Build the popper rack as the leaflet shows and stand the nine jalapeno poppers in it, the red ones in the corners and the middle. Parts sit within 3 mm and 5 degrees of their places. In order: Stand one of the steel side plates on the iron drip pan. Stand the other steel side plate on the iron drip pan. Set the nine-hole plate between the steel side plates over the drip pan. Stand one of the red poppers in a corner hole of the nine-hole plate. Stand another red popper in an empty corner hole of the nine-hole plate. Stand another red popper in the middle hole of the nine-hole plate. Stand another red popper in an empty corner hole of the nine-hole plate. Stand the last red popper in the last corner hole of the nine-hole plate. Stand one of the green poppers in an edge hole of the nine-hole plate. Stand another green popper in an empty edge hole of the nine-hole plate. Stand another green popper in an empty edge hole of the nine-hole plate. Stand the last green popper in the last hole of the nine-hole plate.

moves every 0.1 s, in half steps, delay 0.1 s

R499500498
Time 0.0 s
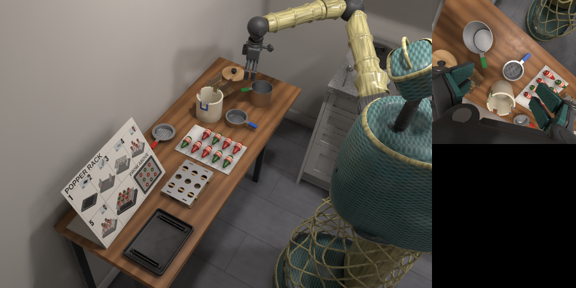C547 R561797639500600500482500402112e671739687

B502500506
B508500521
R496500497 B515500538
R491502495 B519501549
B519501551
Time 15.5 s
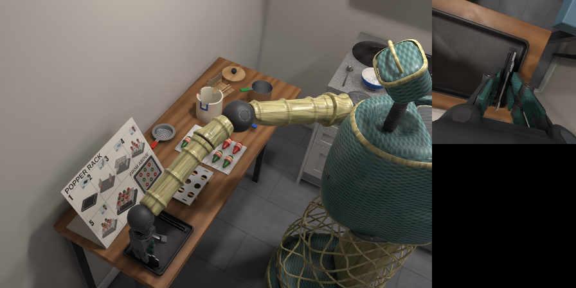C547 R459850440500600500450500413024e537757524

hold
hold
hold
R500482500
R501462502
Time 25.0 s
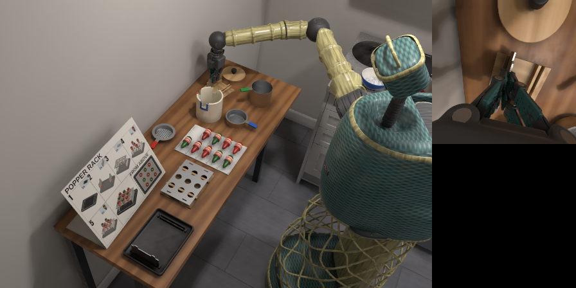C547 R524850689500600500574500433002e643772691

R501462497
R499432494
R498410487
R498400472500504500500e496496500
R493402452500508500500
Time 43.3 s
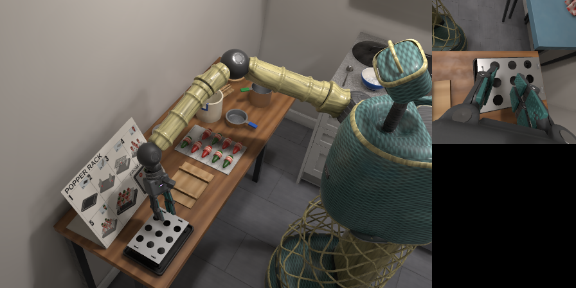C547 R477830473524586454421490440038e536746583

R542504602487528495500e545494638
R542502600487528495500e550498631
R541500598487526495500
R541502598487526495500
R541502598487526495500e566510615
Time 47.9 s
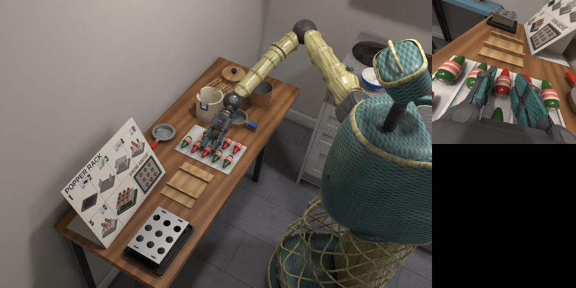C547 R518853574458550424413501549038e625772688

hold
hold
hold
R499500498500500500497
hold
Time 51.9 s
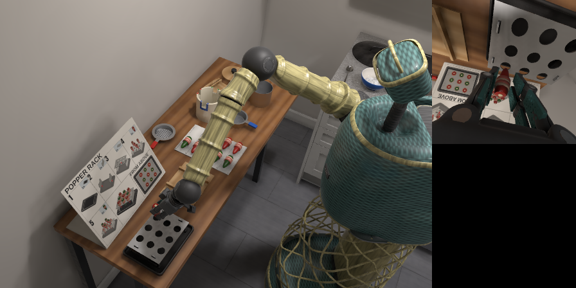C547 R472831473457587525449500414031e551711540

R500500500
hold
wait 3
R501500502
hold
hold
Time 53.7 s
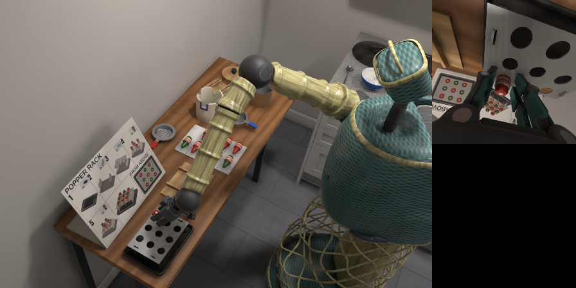C547 R472842473457586526449501414038e549717536

hold
hold
R499484498497504499500
R500466500492508497500
R506448508482514495500
R511438519475518494500e505468575
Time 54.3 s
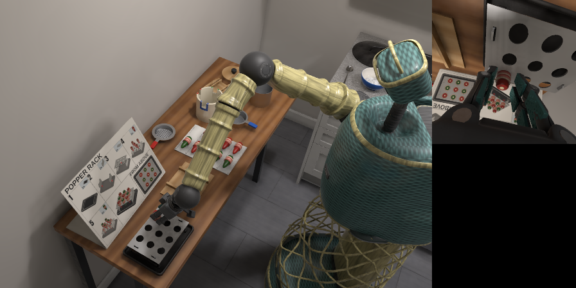C547 R472837473459588524446498416038e549715538

R523450538471522492500
R534474557471524492500
R542492569471522492500e514474607
R550502576471522492500e514482617
R551504582471522492500e520484619
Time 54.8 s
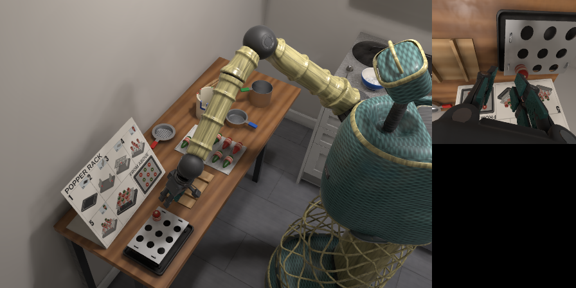C547 R481828487468595507429481432038e553706562

R550506585471524492500e524488619
R552506584471524490500e528494622
R552506584471522490500e533500624
R550508585471522492500e538506624
R550508585471524492500e542512624
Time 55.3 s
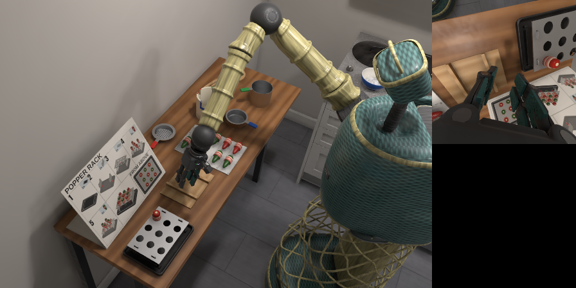C547 R495830510475596487415471456038e560702595

R552506584471524492500e549516625
R552506584473522491500e555524627
R551508587473522491500e562532628
R550508585471522492500e571540628
R551508587471522492500e580550630
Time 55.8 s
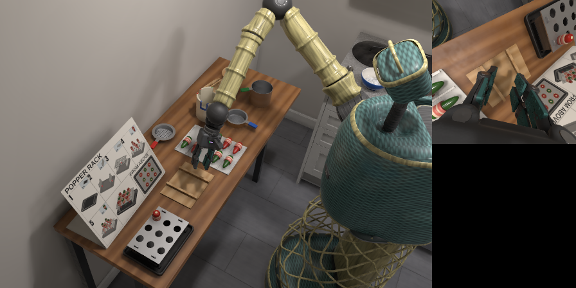C547 R509832533476591466406470485038e575707630

R551508587471522492500
R548508581474522492500e590552612
R544508578476520492500e594560603
R541506571479518493500e597574600
R541508567479518493500
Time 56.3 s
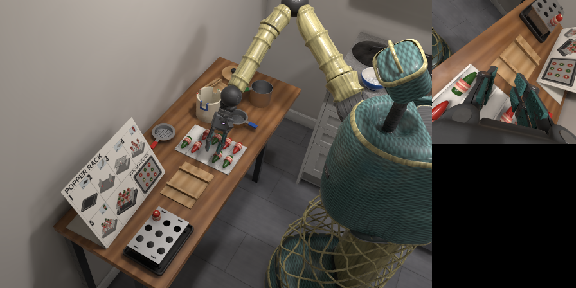C547 R522834556473582449404476512038e600722662

R538508566480516494500
R534506557482514495500
R531504550484514494500e595592559
R528504549486514494500e596604551
R526506545487510495500
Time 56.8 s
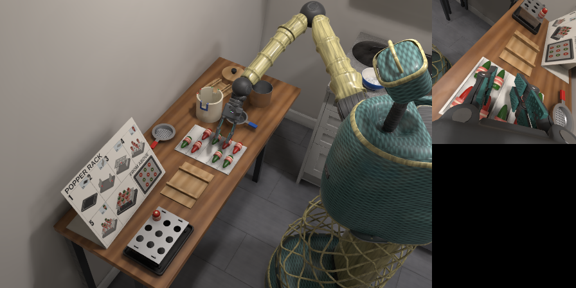C547 R533836574468572438406486531038e634754687

R521506534490508498500
R517504525492508497500
R515504522492506497500
R515504522492506497500e562640504
R514504524492508497500e555618494
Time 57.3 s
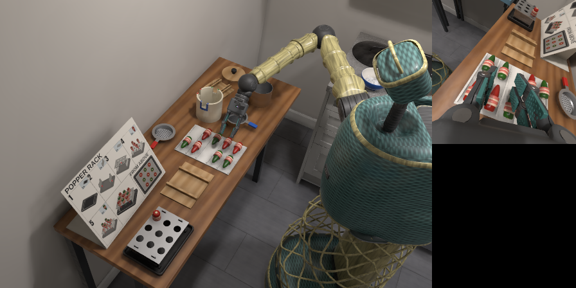C547 R538837581466567434408490538038e650781692

R515510526492508497500e555598489
R513522523488510497500e555572489
R511536519485512496500e548548490
R506532513488510497500e531530492
R500524504492506497500
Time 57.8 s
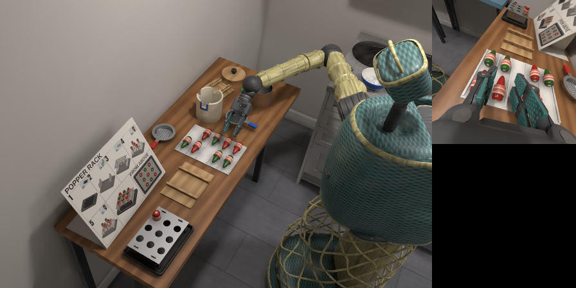C547 R541843588461560430412498547038e666806690

R500512500
hold
hold
R499510498
R498522496500502500500
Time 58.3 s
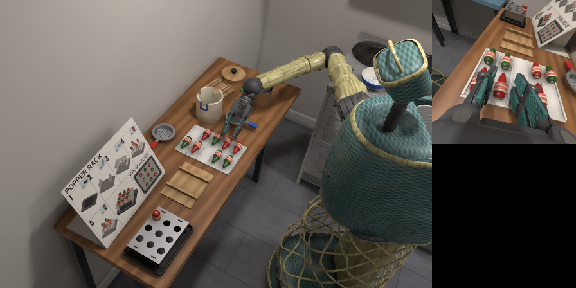C547 R541845588461559429413500549038e668808689

R498530496
R501532497e500504500
R502526499
R500516500
hold
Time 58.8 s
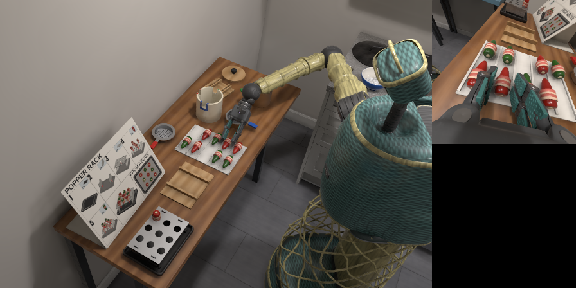C547 R541853588460559430413500550038e667808689

R501502497
R501500497500500500492
hold
hold
hold
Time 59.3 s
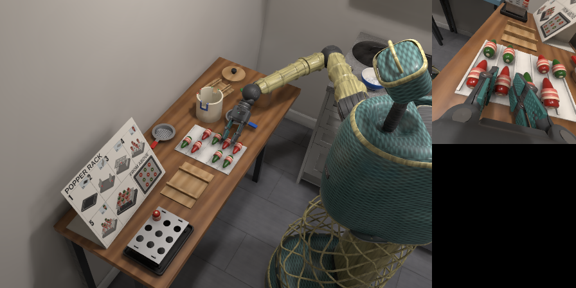C547 R541853588460559430413500550032e667807689

hold
hold
R499484498505496502500
R498464496510494502500
R495436489515488504500e469456508
R490418483520482506500
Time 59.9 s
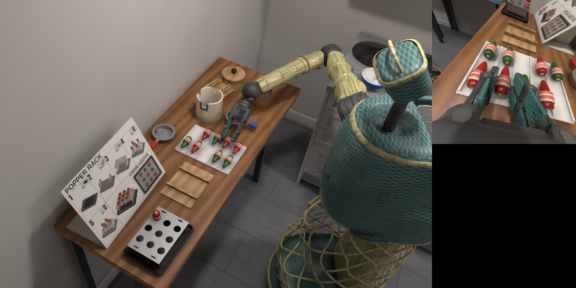C547 R541850587461561431412498547032e665804690

R483424475523482507500
R479442466520484506500
R477450462518484505500e415364494
R472462456518486505500e413374484
R468472447518486505500e403392474
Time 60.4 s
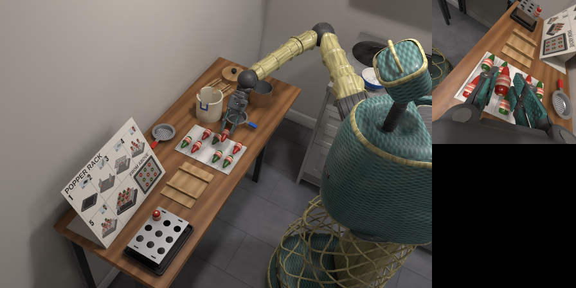C547 R536831580468572438406485531032e646774692

R463476442519484507500e403412469
R459484433519484507500e394428460
R455488424519484507500e381434446
R450490420520484506500e380428436
R448490416520484506500e380420422
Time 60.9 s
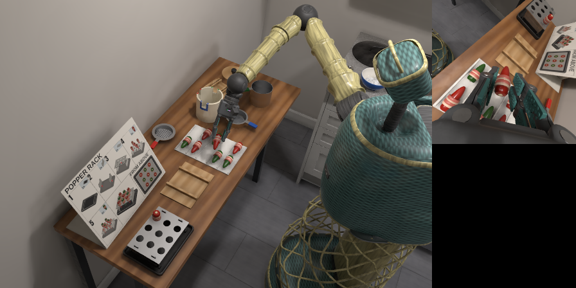C547 R525826564473581448404476513032e617749681

R448490414521484507500e386420411
R447488412521482507500e392424401
R447490412523482507500e397432392
R445490409523482507500e403440387
R445490409524482508500e410448383
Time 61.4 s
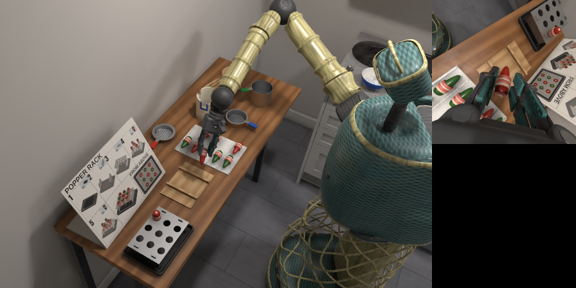C547 R510824540476589462405471491032e585728655

R446490411524482508500e419456383
R446490411523482507500e427464380
R445490409523480507500e435470378
R445492409524480508500e441478377
R445492409522482509500e447484377
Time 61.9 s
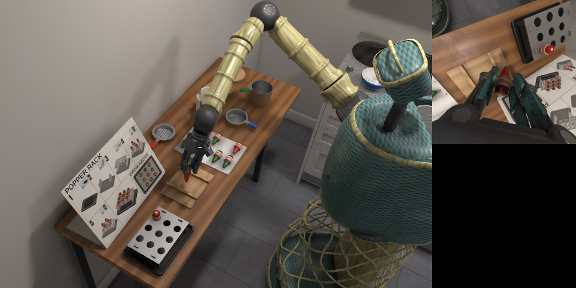C547 R495822515476595479410470467032e562717622

R446492411521482507500e453494380
R448492410524482508500e453510385
R446492411524482508500e460512384
R446492411524480508500e468508378
R446492411524480508500e473510375
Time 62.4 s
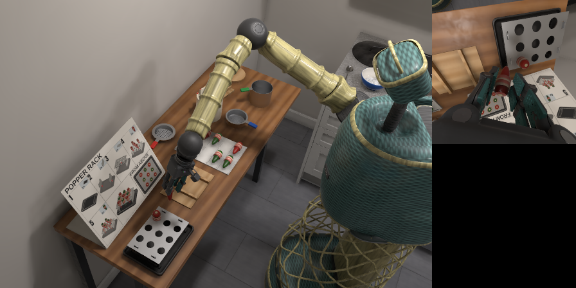C547 R479820490473596496420475445032e549717589

R448494410524482508500e479516374
R445494409524482508500e485522372
R443494410524480508500e490526374
R448502416525480510500e494534376
R455520426525480510500e498540385
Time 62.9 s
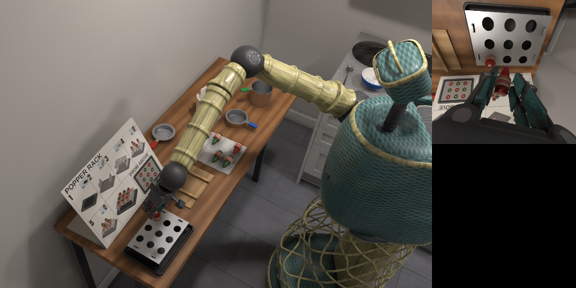C547 R464819464467594512434486427032e543723553

R467540445524480508500e499544405
R480552472521482507500e499536434
R493550490515488508500e500526462
R496534502510492506500
R501518502
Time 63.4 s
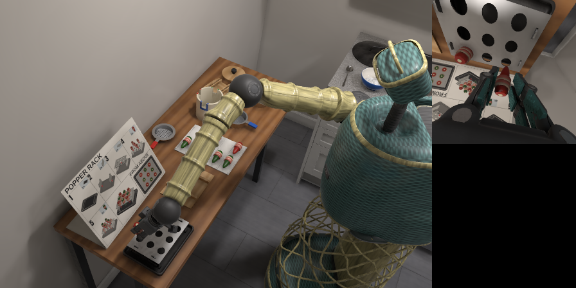C547 R457829451458587525447499415032e542734530

R501508502
hold
hold
hold
hold
R502512499502498499500
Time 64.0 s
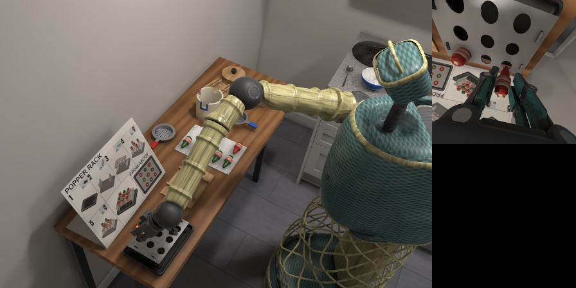C547 R457832451457586525449500414032e542735529

R502526499
R502536499
R504536498
R504528498e494518496
R502518499500500500506
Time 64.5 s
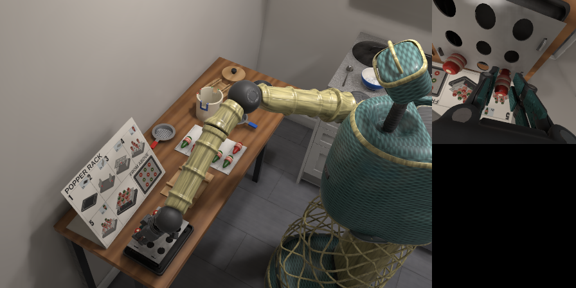C547 R457839451457586526450501414032e541738528

R500510500
hold
R502498499
hold
hold
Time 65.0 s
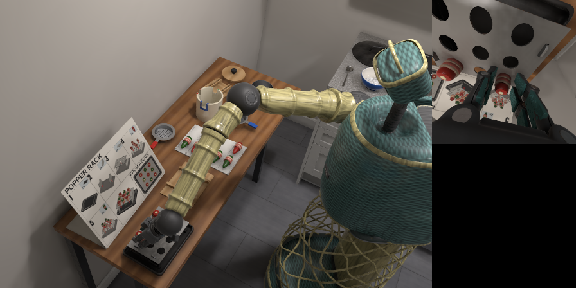C547 R458842451457586526450501414038e541740527

hold
R500482500497504499500
R501464502492508497500
R508444512482512495500e499466545
R521436525477518493500e497460572
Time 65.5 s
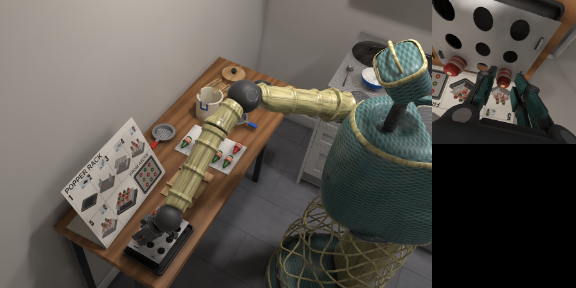C547 R458836451459588524446498416038e541738529

R535450550472522493500
R553480568471522492500
R561496580473522491500e504460624
R564504582473522491500e506472628
R563506585473522491500e512478630
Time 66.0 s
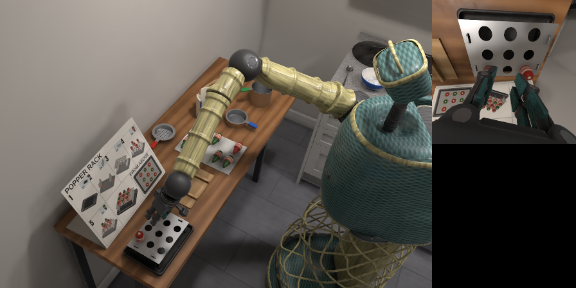C547 R470828467468594508430481431038e542725555

R565508589472522489500e519482631
R565506589473522491500e524486633
R567506588473522491500e529492630
R564506587473522491500e535496628
R565508589473522491500e542504633
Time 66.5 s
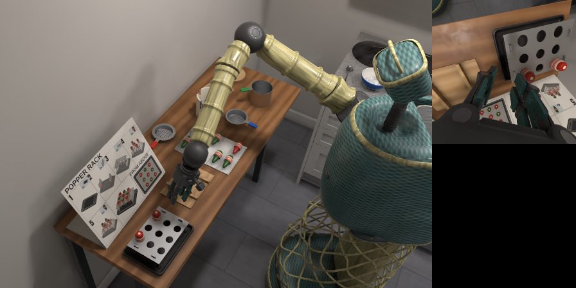C547 R488830491474596489416472453038e547720591

R566508590473522491500e546512633
R566508590473522491500e554518634
R565506589473520491500e562522632
R565508589473520491500e570530631
R563508589473522491500e578538629
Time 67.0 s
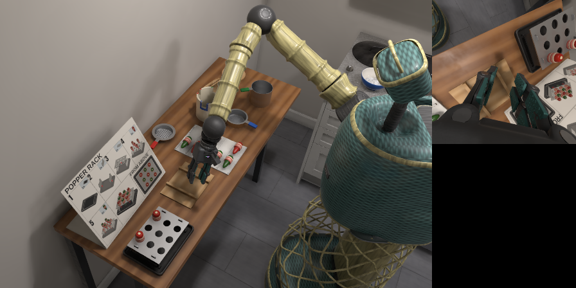C547 R506831515476592469407469479038e562723627

R563508589473522491500e588546626
R562508588474520492500e596556625
R564510587476520492500e604548614
R560508582476518492500e609548601
R557506577479518493500e613564596
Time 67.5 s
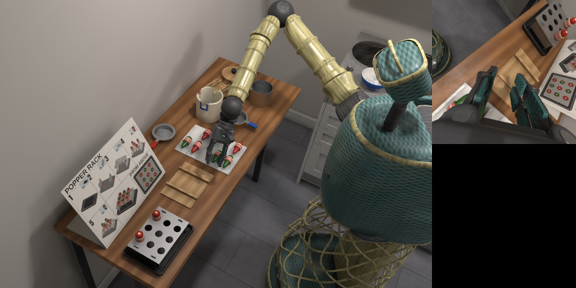C547 R523833539474584452404474506038e587735661

R552506575480518494500
R547508570481516493500
R546508564483514493500
R542506560484514494500
R540506556484514494500
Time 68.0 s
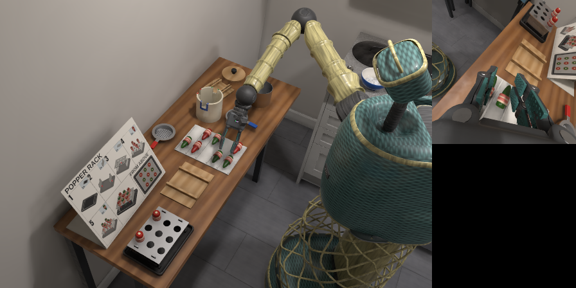C547 R537835559470575441405483526038e620756684

R540506556484512494500
R541508553484512494500
R539508552485512496500
R539508552485512496500e618598501
R532520544484514494500e602570495
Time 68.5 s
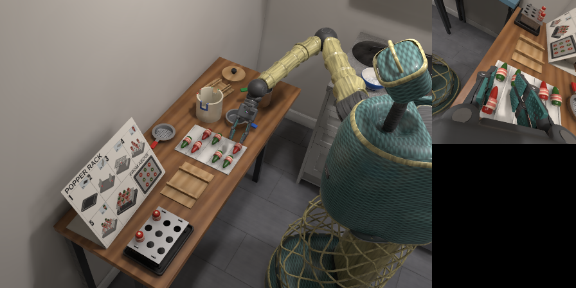C547 R548837574465566434408491539038e654785692

R525538537482516495500e583554489
R512536521487512495500
R504528509492506497500
R498516501
hold
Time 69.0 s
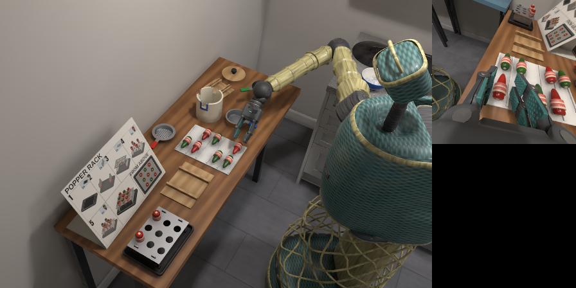C547 R553845581461559430413500549038e673798691

hold
R499510498
R499520498500502500500
R500526500
R502528499
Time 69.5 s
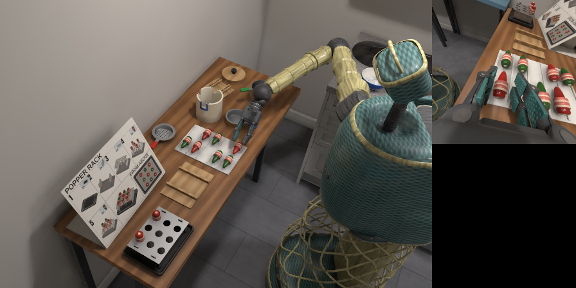C547 R553848581460559430413500549038e672797691

R501524497
R499516498
R500508500
hold
hold
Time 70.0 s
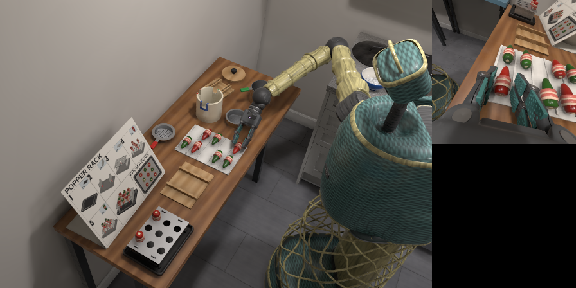C547 R553853581460559430413500549038e671796691

R499500498500500500492
hold
hold
hold
hold
hold
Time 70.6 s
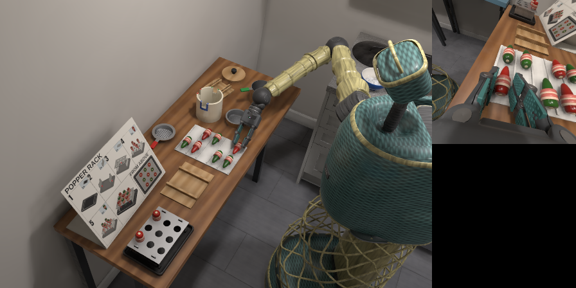C547 R553853581460559430413500549032e671796691

R500482500504496500500
R498462496510492502500
R491438486518486505500
R486422476523480507500
R474428459528478507500
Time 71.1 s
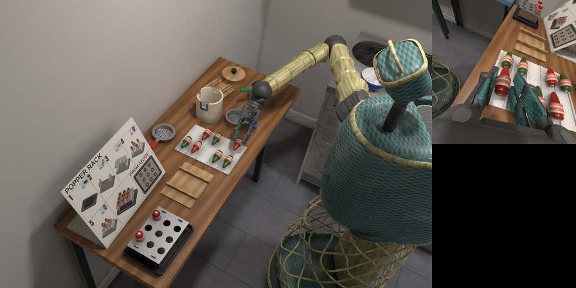C547 R552843580464565433409493542032e668794691

R465444446528478507500
R458462436526478508500
R456478432521482507500
R455486430520484506500
R455490430520484506500e368410452
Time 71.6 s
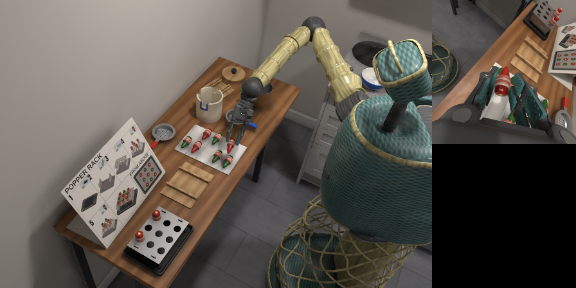C547 R541832564472578444404480520032e635769690

R455490429520482506500e373418444
R454490427521482507500e377420433
R454490422521482507500
R453490421521482507500
R449490418524482508500
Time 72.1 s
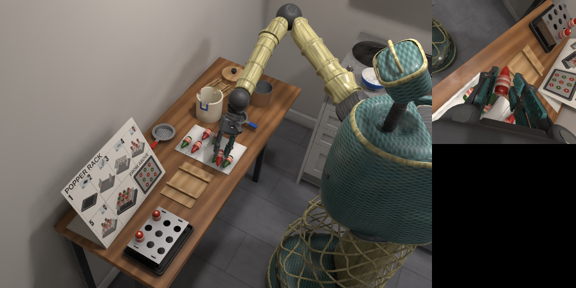C547 R528829544476587457404472498032e599745672

R447492417526480508500e394436391
R447490412526480508500e401446386
R447490412526480508500e409450380
R445488409526480508500e416454372
R444492407526478508500
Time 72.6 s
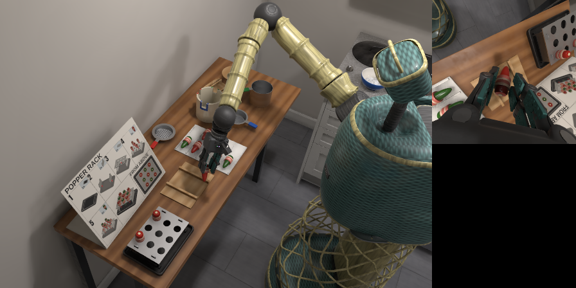C547 R513827520477594475409470473032e570728641

R443492405527478509500
R444492407527478509500e443472363
R444490407527478509500e448484365
R442492408527478509500e456488363
R441492406529478510500e464492360
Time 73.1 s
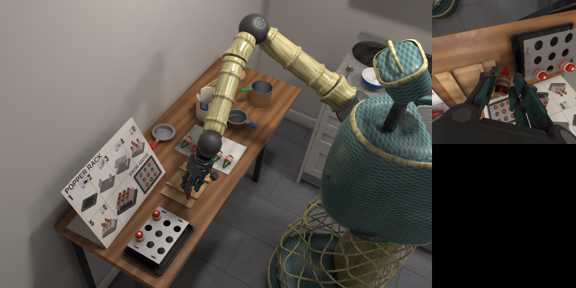C547 R497825495474596494419475447032e552719603

R443492405529478510500e471500361
R443492405527478509500e479504364
R442494408527476509500e484510366
R443496410528476511500e489516367
R446502415528478511500e495524374
